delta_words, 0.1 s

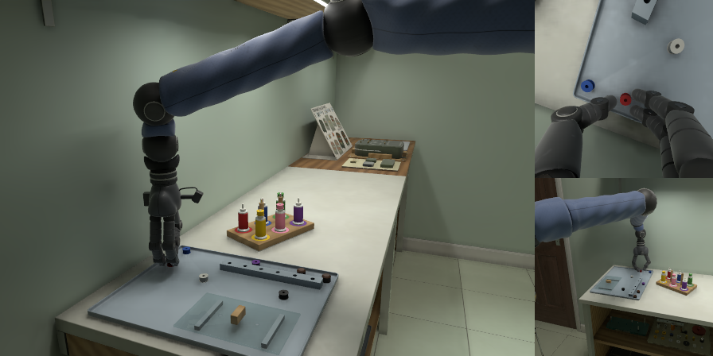R -234 416 868, 1 100 2, -4 2 -100, 22, tips 0 -23 177, 15 22 178, -15 21 178. Base. Camera 450, 0 26 97, 100 1 0

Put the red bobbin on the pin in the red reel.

R down 7 near 1 tipaway 0t500500500i500500500m500500500
